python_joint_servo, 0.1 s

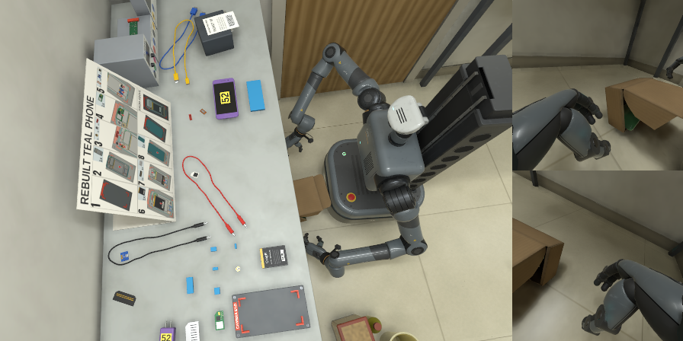R joints 54 82 -91 117 -134 28 -109, 397 -189 155, -20 23 -95, 98 13 -18, 59, tips 17 9 124, 27 85 125, 6 85 125, -16 85 121. L joints -30 31 8 110 88 -59 -21, 341 285 115, -12 -68 -72, -98 19 -1, 41, tips 17 -18 124, 26 -76 125, 6 -75 124, -15 -75 121. Torso joints 44. Base. Camera 584 503 1792, 2 -34 -94, -100 6 -4
right.servo_j([0.942, 1.428, -1.593, 2.047, -2.332, 0.486, -1.910])
right.gripper.move(0.059)
right.move_thumb(0.017, 0.009, 0.124)
right.move_index(0.027, 0.085, 0.125)
right.move_middle(0.006, 0.085, 0.125)
right.move_ring(-0.016, 0.085, 0.121)
left.servo_j([-0.530, 0.539, 0.133, 1.913, 1.530, -1.034, -0.360])
left.gripper.move(0.041)
left.move_thumb(0.017, -0.018, 0.124)
left.move_index(0.026, -0.076, 0.125)
left.move_middle(0.006, -0.075, 0.124)
left.move_ring(-0.015, -0.075, 0.121)
torso.move(0.044)
base.move(0.000, 0.000, 0.000)

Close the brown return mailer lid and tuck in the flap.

right.gripper.move(0.060)
left.servo_j([-0.558, 0.471, 0.106, 1.882, 1.575, -1.017, -0.404])
left.gripper.move(0.022)
left.move_thumb(0.017, -0.027, 0.124)
left.move_index(0.025, -0.063, 0.125)
left.move_middle(0.006, -0.064, 0.124)
left.move_ring(-0.014, -0.064, 0.121)
